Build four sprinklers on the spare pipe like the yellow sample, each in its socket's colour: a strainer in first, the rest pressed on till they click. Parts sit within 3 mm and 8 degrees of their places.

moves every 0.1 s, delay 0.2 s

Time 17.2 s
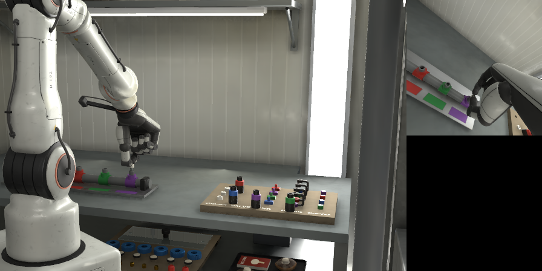C511 R450603636500600500527500596000t525551655i526579657m509564589r486561579l469560572e420485519

R501503499
R500503499
R500502499
hold
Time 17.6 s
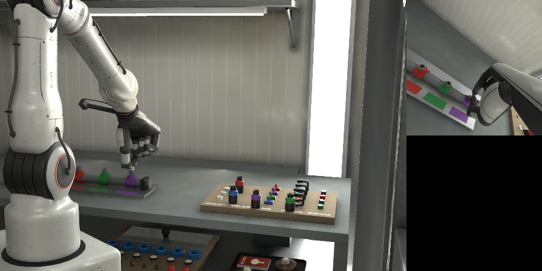C511 R450605636500600500527500596000t525551655i526579657m509564589r486561579l469560572e420485520

R500500499
hold
hold
Rt501506497i501495497
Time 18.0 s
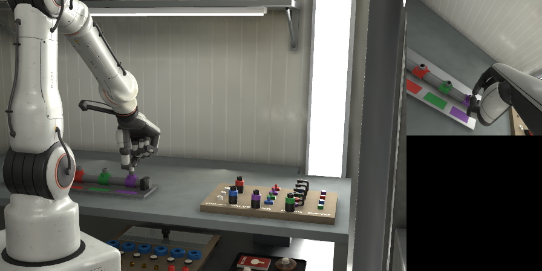C511 R450606636500600500527500596000t525551655i526579657m509564589r486561579l469560572e420485520

Rt500501500i500499500
Rt500499500i500501500
Rt500498500i500502500
Rt500497500i500503500
Rt500495500i499507500m500499505r500498503l501498503
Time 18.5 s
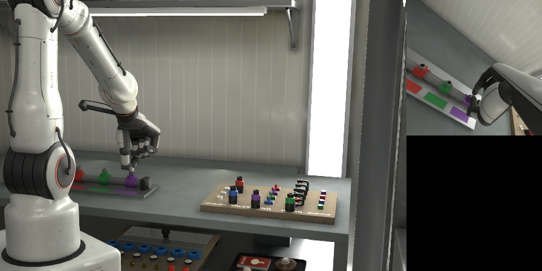C511 R450606636500600500527500596000t525550655i526580657m509564589r486561579l469560572e420485520

Rm500499508r500496505l500498505
Rt500498499i499504499m500499508r500497509l501497508
Rm500500509r500499507
Rm500500508r500500506l501500504
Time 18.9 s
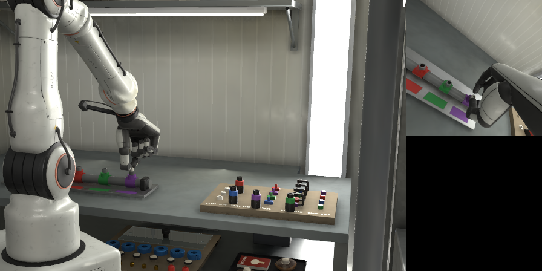C511 R450606636500600500527500596008t525545655i526587657m509562595r486558584l469557576e420485520

R500498499m500499505l501500502
R500496499m500500503r500500503l501500502
R501494499r500500503l500500502
R501492499l500500502
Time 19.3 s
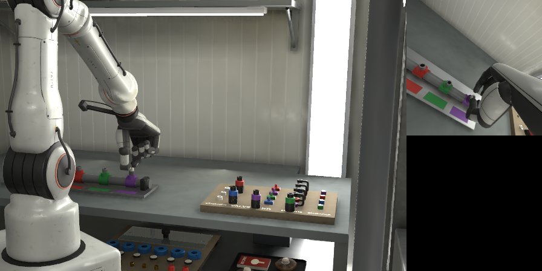C511 R450605636500600500527500596008t525545654i525588656m509562604r486558591l469556582e420485520

R504490499t500498500i499503500l501499502
R510485498500498500500
R518485496500496500500
R527490494500494500500
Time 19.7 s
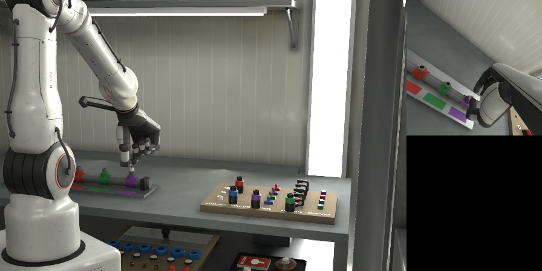C511 R451602636500600500527500596010t525544654i525589656m509562605r486557594l470555585e419485518

R533495493500492501500
R536497493500491501500
R542499492500490500500
R546501490500490499500
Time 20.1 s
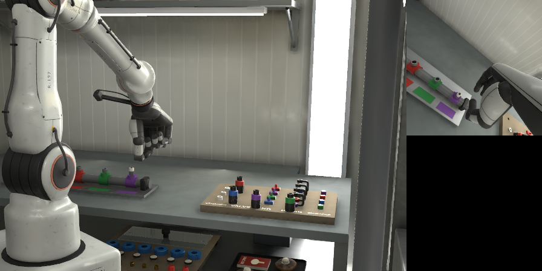C511 R463598634499600500517500599011t525543654i525591657m509562605r486557594l470555585e421485520

R552502489500488499500
R558503489500486500500
R562504488500486500500
R563505487500486499500
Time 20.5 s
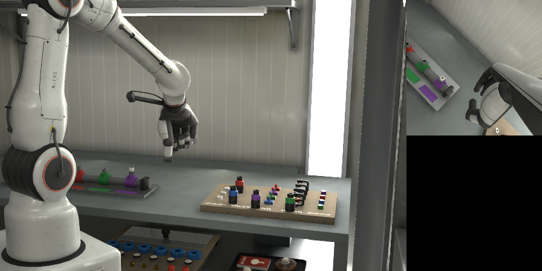C511 R484598630500600500500500600011t525543654i525591657m509562605r486557594l470555585e432487529

R557505488500488499500
R549506490500491500500
R537506492500494499500
R526505494499497499500
